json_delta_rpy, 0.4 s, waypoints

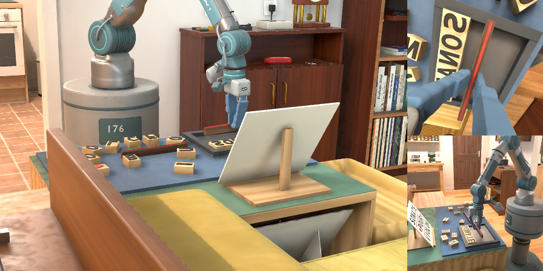R 479 285 68, -1 4 -100, -99 -12 1, 11. Base. Camera 2029 -358 515, -91 32 -28, 33 94 2

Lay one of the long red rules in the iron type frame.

{"arm": {"position": {"x": -0.2, "y": -1.1, "z": -22.1}, "rotation": {"roll": 0.0, "pitch": 0.0, "yaw": -0.3}, "grip": 0.08}, "base": {"forward": 0.0, "left": 0.4, "turn_left": 0.0}}
